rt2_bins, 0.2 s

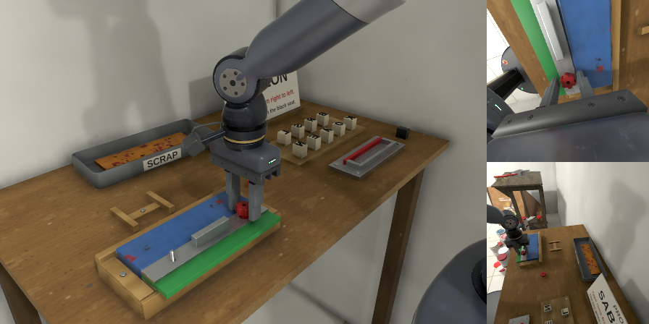R 454 176 68, 0 0 -100, 100 5 0, 36. Base. Camera 44 571 455, 64 -61 -47, -69 -72 -1

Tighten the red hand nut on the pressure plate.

0 128 128 128 128 128 128 169 128 128 128
